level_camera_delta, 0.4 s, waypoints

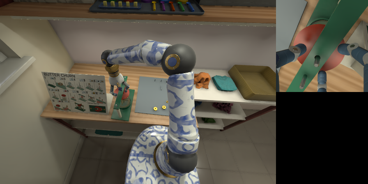R -121 561 415, 7 100 -3, -99 7 13, 62, tips 0 -39 146, 34 20 146, -34 20 147. Base. Camera 737, 0 81 58, 100 0 0

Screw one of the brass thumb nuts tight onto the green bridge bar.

R509450499500490500484t500510500i492495500m504497500
